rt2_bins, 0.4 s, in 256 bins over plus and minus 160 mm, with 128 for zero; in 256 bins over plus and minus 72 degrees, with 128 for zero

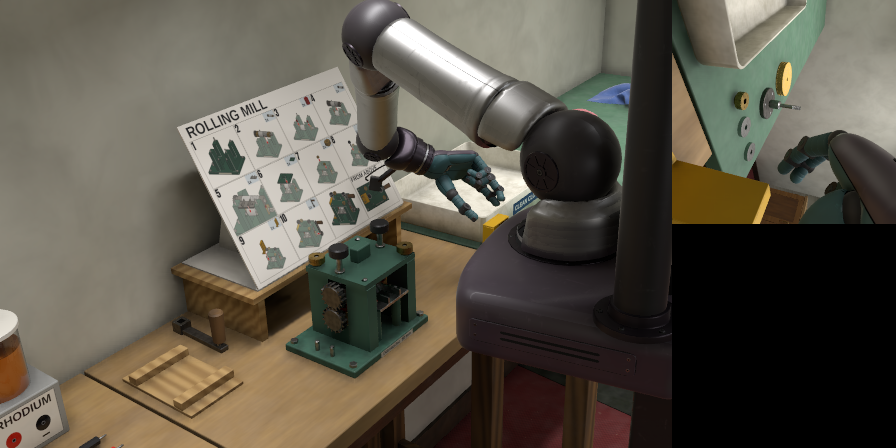R 330 -424 145, -78 12 -62, -16 -99 0, 72, tips 15 3 125, 23 90 125, 7 90 125, -9 40 66, -21 39 60. Camera -195 950 798, 48 -77 -42, -86 -50 -6

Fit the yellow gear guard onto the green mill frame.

0 119 129 109 128 128 128 63 128 128 128 128 128 128 128 128 128 128 128 128 128 128 128
